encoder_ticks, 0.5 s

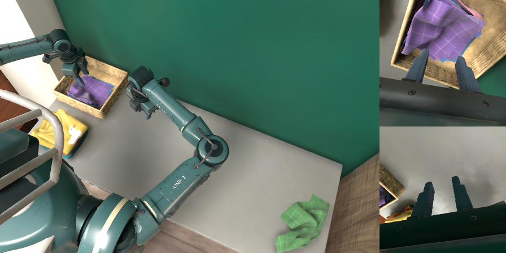R joints 88 26 -83 96 -92 92 91, 469 -65 963, 4 6 -100, -37 -93 -7, 31. L joints 92 45 -98 84 94 -76 -36, 542 244 909, 7 -10 -99, 96 27 5, 46. Torso joints 371. Base. Camera -15 -396 1911, 46 15 -88, 39 -92 5
3052,2349,1101,3137,1004,3096,3079,31,3092,2564,931,3009,3113,1179,1640,46,371,0,0,2048

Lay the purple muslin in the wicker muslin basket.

3060,2491,1099,3214,1010,3131,2822,36,3043,2441,941,2868,3137,1228,1698,53,371,0,0,2048
